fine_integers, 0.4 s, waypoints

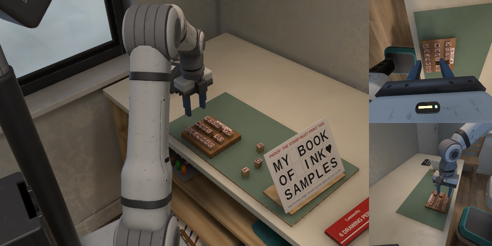R 414 396 135, 0 0 -100, 99 14 0, 47. Camera -80 -481 876, 36 70 -62, 86 -51 -8
41384,39560,13499,-20593,-23711,-29,4673

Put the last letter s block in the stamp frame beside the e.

45635,33542,18079,-20600,-23730,-19,6985
